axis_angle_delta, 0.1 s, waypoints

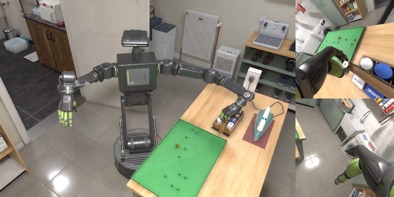R 520 -396 350, 0 0 -100, 99 -16 0, 96, tips 15 -12 123, 21 106 124, 4 106 125, -13 107 122, -28 104 102. L 429 562 130, 3 -2 -100, -15 99 -2, 19, tips 16 -30 124, 24 -65 126, 6 -64 126, -10 -43 56, -22 -42 51. Base. Camera 1485 -104 1256, -76 10 -64, 12 99 0

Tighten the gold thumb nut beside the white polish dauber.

right position: 0.0 0.0 0.0; rotation: 0.99 0.15 0.00 0.1; thumb: 0.0 0.0 0.0
left position: 0.0 0.0 0.1; rotation: -0.03 0.05 1.00 15.0; gripper: 3.0; thumb: 0.0 0.6 0.0; index: 0.0 -0.6 0.0; middle: 0.0 -0.6 0.0; ring: 0.0 0.2 0.2; little: 0.0 0.1 0.2
base: 0.0 0.0 0.0
